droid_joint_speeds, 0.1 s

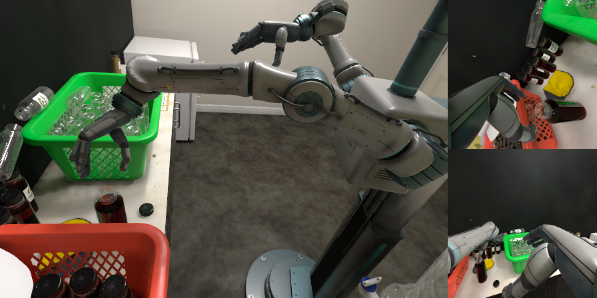R joints 139 43 88 125 51 84 -85, 455 31 474, 39 56 -73, 92 -31 26, 93, tips 15 -10 122, 21 103 119, 4 105 123, -13 105 119, -28 101 98. L joints 117 0 3 37 114 73 -164, 738 303 255, -20 38 -90, -88 -47 0, 60, tips 15 -10 122, 21 -85 123, 4 -85 123, -12 -86 120, -28 -87 105. Torso joints 783. Camera 457 678 635, 5 -81 -58, -98 -15 12

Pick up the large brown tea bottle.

[-0.01, -0.01, 0.00, -0.01, 0.00, -0.01, 0.00, 0.00, 0.000, 0.000, 0.000, 0.000, 0.000, 0.000, 0.000, 0.000, 0.000, 0.000, 0.000, 0.000, 0.000, 0.000, 0.000, -0.12, -0.01, 0.00, -0.18, 0.00, 0.05, -0.06, 0.36, 0.000, 0.000, 0.000, 0.000, 0.000, 0.000, 0.000, 0.000, 0.000, 0.000, 0.000, 0.000, 0.000, 0.000, 0.000, 0.000]
